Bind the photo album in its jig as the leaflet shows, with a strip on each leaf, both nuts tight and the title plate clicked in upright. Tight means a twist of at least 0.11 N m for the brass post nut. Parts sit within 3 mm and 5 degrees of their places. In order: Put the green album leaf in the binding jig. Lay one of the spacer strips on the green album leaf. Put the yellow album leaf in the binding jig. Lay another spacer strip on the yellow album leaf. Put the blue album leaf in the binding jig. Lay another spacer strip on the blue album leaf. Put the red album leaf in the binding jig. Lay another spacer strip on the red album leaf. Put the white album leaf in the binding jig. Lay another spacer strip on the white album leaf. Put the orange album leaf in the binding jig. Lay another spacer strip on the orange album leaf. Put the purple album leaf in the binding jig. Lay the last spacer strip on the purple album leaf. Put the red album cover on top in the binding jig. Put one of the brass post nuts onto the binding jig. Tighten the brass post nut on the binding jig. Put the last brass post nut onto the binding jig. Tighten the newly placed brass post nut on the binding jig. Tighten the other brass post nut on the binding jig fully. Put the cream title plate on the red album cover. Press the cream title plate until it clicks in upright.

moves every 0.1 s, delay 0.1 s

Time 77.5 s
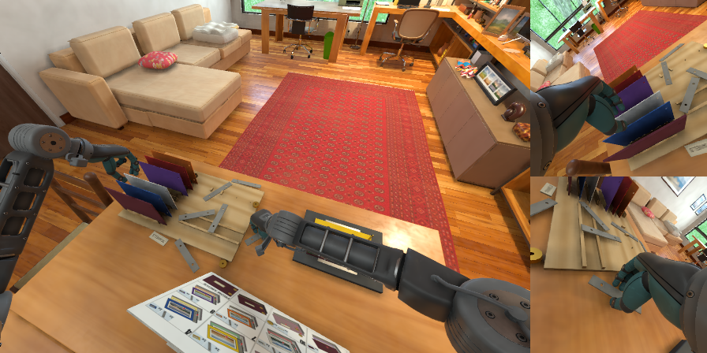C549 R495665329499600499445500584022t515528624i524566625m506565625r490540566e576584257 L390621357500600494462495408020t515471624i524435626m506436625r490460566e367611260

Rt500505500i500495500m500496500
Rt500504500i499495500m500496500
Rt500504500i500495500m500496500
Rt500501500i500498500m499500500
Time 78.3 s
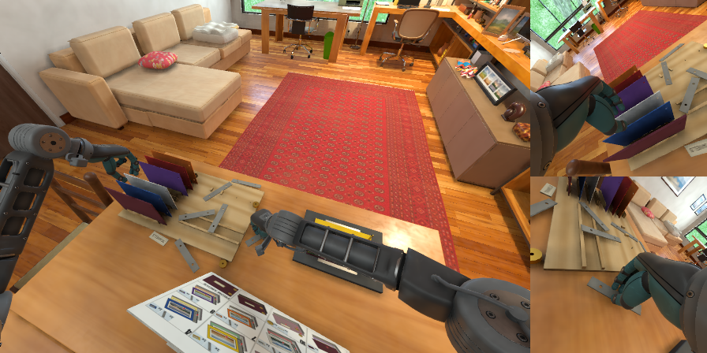C549 R495665329499600499446500584007t515536624i523557625m506559625r490540564e576584257 L390621357500600494462495408020t515471624i524435626m506436625r490460566e367611260

Rr500500497
Rr500500497
Rr500500497
hold
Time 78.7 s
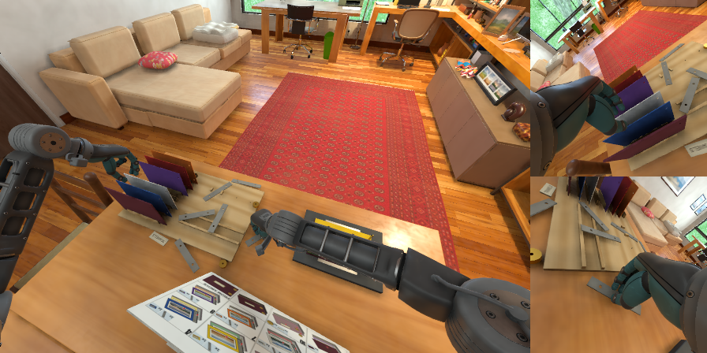C549 R495665329499600499446500584007t516536624i524557625m507559625r490540561e576584257 L390621357500600494462495408020t515471624i524435626m506436625r490460566e367611260

R500500500r500501497
R500498500
R500493500
R500487500r500501499
R502480500500502500500
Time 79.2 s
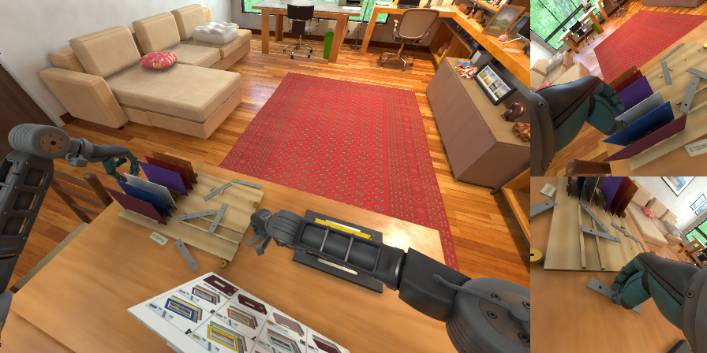C549 R495664329499600499446500584007t515536624i524556625m507560625r490541557e576583257 L390621357500600494462495408020t515471624i524435626m506436625r490460566e367611260

R504473499499506500500
R507466499499511500500r500501499
R510460498500515500500
R512458498500517500500
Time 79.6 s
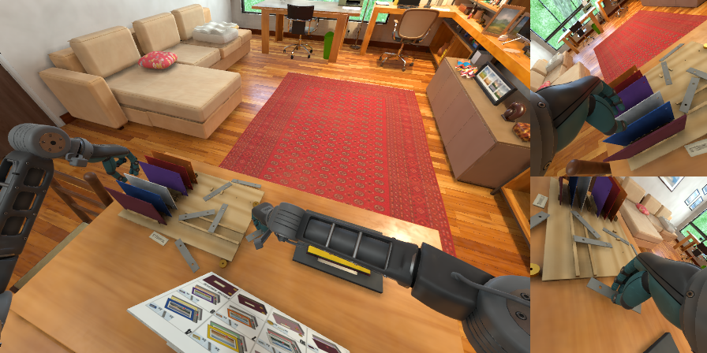C549 R497653328498600498453501588007t515536624i524556625m507560625r490542557e579577256 L390621357500600494462495408020t515471624i524435626m506436625r490460566e367611260

R513456498500519500500
R514456498499520500500
R514456498499520500500
R515457497499520500500
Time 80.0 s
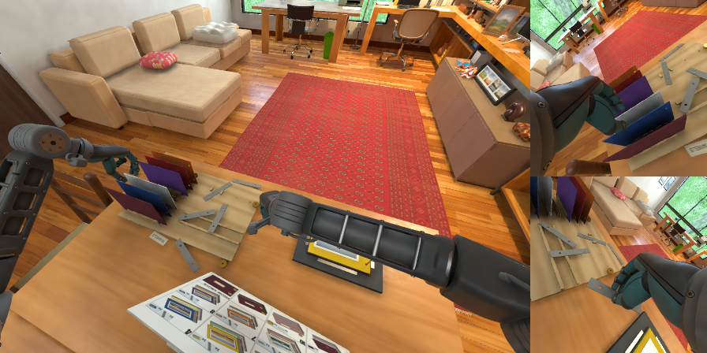C549 R503635328498600499478501598007t515536624i524556625m507560625r490543556e583566254 L390621357500600494462495408020t515471624i524435626m506436625r490460566e367611260

R516457497500520499500
R518458497500520499500
R519459497500520500500
R521460496499520500500
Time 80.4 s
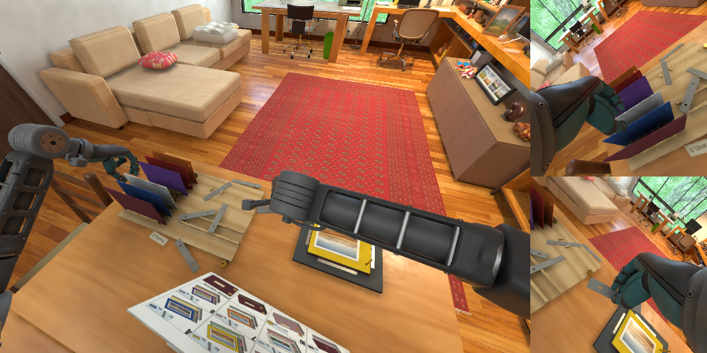C549 R509617326498600499507501600007t515536624i524556625m507560625r490543556e584556252 L390621357500600494462495408020t515471624i524435626m506436625r490460566e367611260

R522460496499519499500
R523461496499519499500
R525463496500520500500
R528465495500520500500
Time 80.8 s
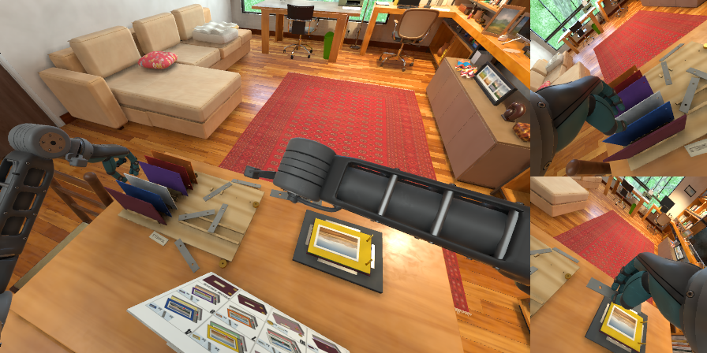C549 R519600325498600499535501594007t515536624i524556625m507560625r490543556e585547248 L390621357500600494462495408020t515471624i524435626m506436625r490460566e367611260

R530468494499520499500
R532472494499520499500
R535477494499520499500
R538485493500520500500
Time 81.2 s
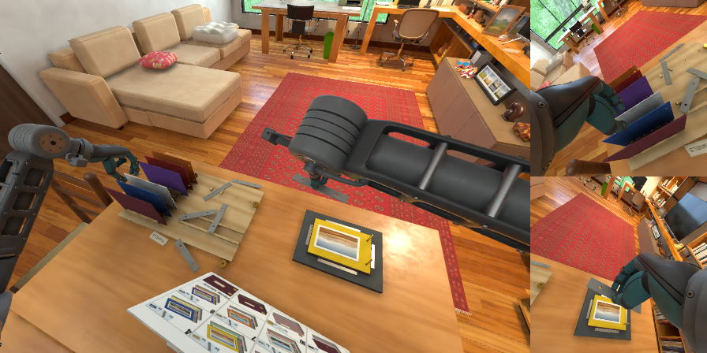C549 R531587322498600499560502580007t515536624i524556625m507560625r490543556e587541244 L390621357500600494462495408020t515471624i524435626m506436625r490460566e367611260

R540494493500520499500
R540504493499520499500e511498490
R538513493499520500500
R536521493500520500500
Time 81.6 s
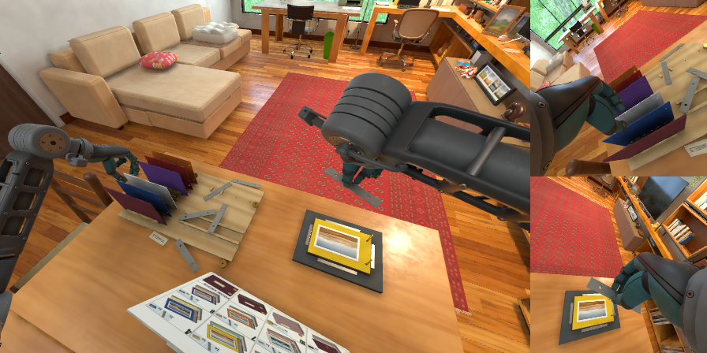C549 R547583320499600499581502559007t515536624i524556625m507560625r490543556e591539240 L390621357500600494462495408020t515471624i524435626m506436625r490460566e367611260

R534527494500519499500
R531532495499519499500
R528535495499520499500e505511502
R525537495500520499500e501504502
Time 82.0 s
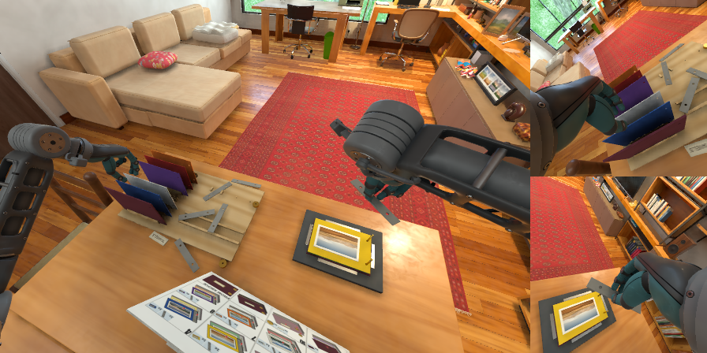C549 R562594317499600499594502534007t515536624i524556625m507560625r490543556e596543238 L390621357500600494462495408020t515471624i524435626m506436625r490460566e367611260

R523538496500520499500e500506503
R520540496500520500500
R518542496500520500500
R517542497500519500500
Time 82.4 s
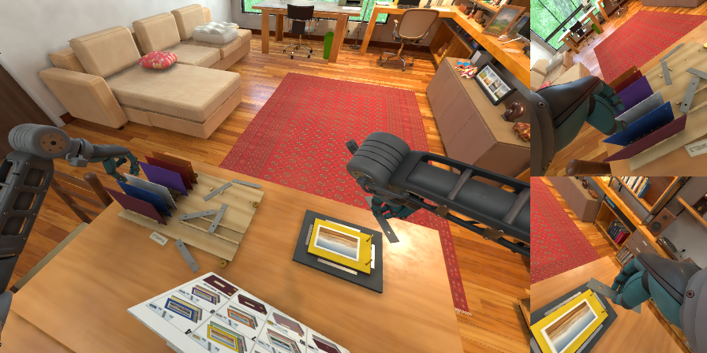C549 R572610315499600499600501505007t515536624i524556625m507560625r490543556e596547240 L390621357500600494462495408020t515471624i524435626m506436625r490460566e367611260

R516542497500519499500
R515542497500518499500
R512539497500516500500
R509534498500512500500
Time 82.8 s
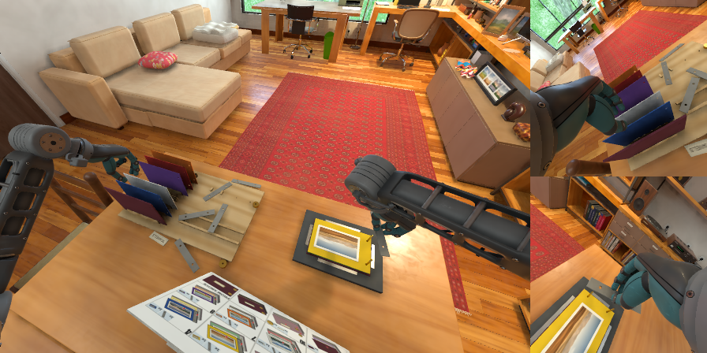C549 R578628314500600499597500477007t515536624i524556625m507560625r490543556e596557244 L390621357500600494462495408020t515471624i524435626m506436625r490460566e367611260

R506526499500507500500
R503517500500503500500
R501509500
hold
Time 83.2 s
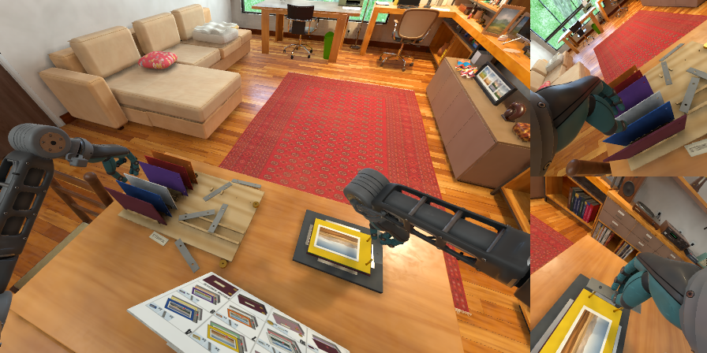C549 R581639313499600499594500465007t515536624i524556625m507560625r490543556e596563246 L390621357500600494462495408020t515471624i524435626m506436625r490460566e367611260

hold
hold
R501502500500501500500
R501505499500503500500
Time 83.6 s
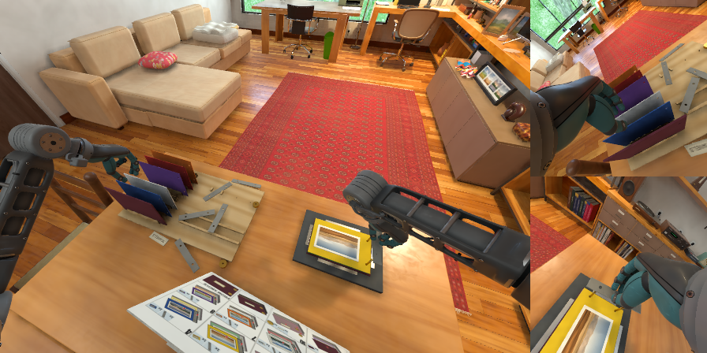C549 R581640313499600499594500465007t515536624i524556625m507560625r490543556e595564246 L390621357500600494462495408020t515471624i524435626m506436625r490460566e367611260

R501510498500504500500
R501512498500504500500
R501510499
R500506500
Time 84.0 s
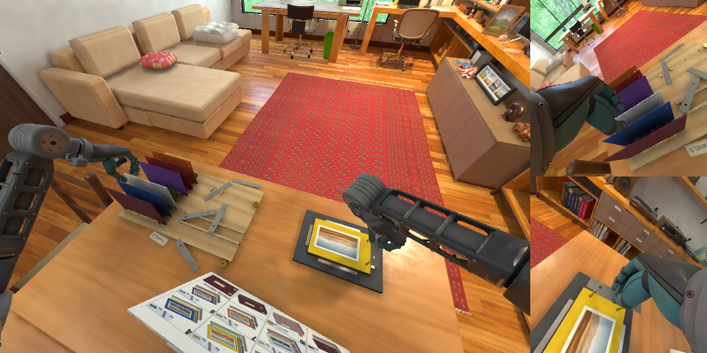C549 R582644313499600499592500460007t515536624i524556625m507560625r490543556e595566247 L390621357500600494462495408020t515471624i524435626m506436625r490460566e367611260

R500503500
hold
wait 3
R500501500
R500502500501501500500
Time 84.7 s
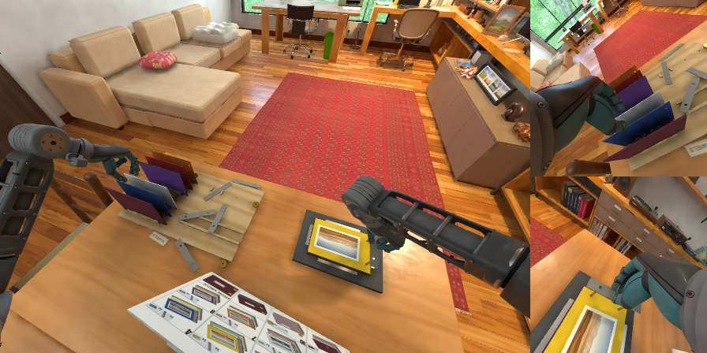C549 R582645313499600499592500460007t515536624i524556625m507560625r490543556e595567247 L390621357500600494462495408020t515471624i524435626m506436625r490460566e367611260

R500503500
R500504500
R500505500
R500505500
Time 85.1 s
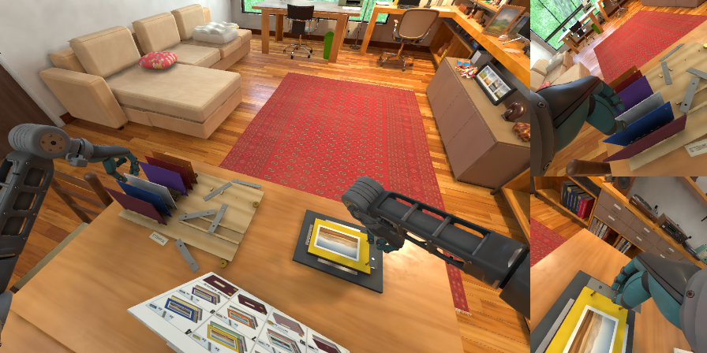C549 R582646313499600500591501459007t515536624i524556625m507560625r490543556e595567247 L390621357500600494462495408020t515471624i524435626m506436625r490460566e367611260

R500505500
R500504500
R500503500
hold
